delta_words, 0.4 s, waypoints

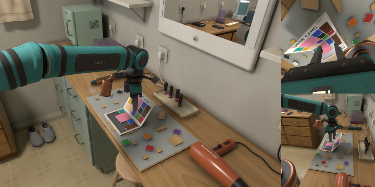R -11 555 787, 0 100 0, 13 0 -99, 39. Base. Camera 663, 2 53 85, 100 -3 0

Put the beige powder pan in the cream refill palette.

R right 76 up 36 away 31 cw 52 B500500500
